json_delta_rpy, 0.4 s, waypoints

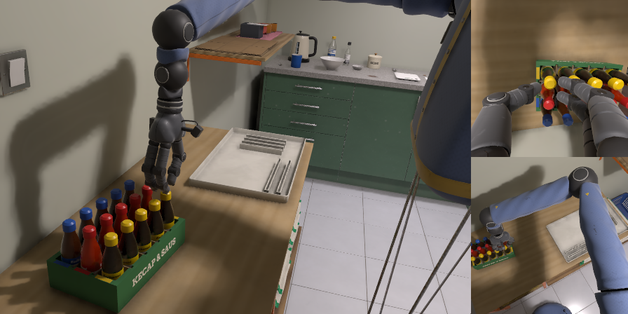R 713 38 190, 0 9 -100, 7 99 9, 29, tips 0 -26 176, 15 25 178, -15 25 178. Base. Camera 288 879 663, 26 -88 -39, -95 -31 7

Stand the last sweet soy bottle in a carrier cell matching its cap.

{"arm": {"position": {"x": 38.8, "y": 37.1, "z": 66.9}, "rotation": {"roll": -0.2, "pitch": -0.4, "yaw": 0.0}, "grip": 0.52, "thumb": {"thumb_x": 0.0, "thumb_y": -25.6, "thumb_z": 0.1}, "index": {"index_x": 0.0, "index_y": 25.0, "index_z": -0.1}, "middle": {"middle_x": 0.0, "middle_y": 25.1, "middle_z": 0.0}}}
